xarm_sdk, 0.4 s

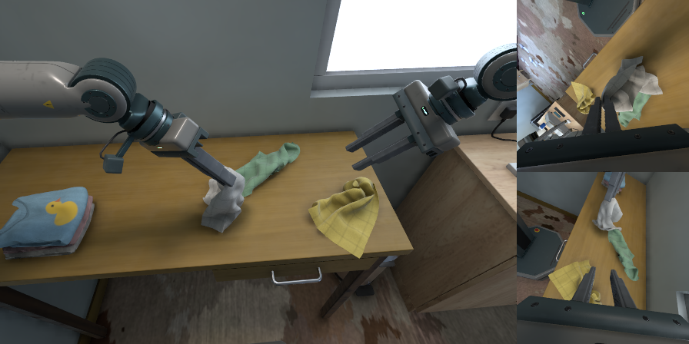R 498 -250 1031, 17 58 -80, 96 8 26, 35. L 470 32 1016, 0 -58 -82, 55 69 -48, 8. Base. Head -5 49. Camera 133 -8 1420, 65 -5 -75, -8 -100 0
right.set_servo_cartesian([498.2, -249.7, 1030.6, 162.2, -32.8, 104.5])
right.set_gripper_position(234)
left.set_servo_cartesian([469.9, 31.9, 1015.8, -149.4, 18.4, 152.1])
left.set_gripper_position(53)
base.move(0.0, 0.0, 0.0)
head.move(-4.6, 48.7)

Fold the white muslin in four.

right.set_servo_cartesian([497.9, -249.4, 1030.8, 162.2, -32.8, 104.6])
left.set_servo_cartesian([485.9, 52.9, 1072.5, -155.4, 29.1, 136.5])
left.set_gripper_position(30)
head.move(-4.7, 48.7)
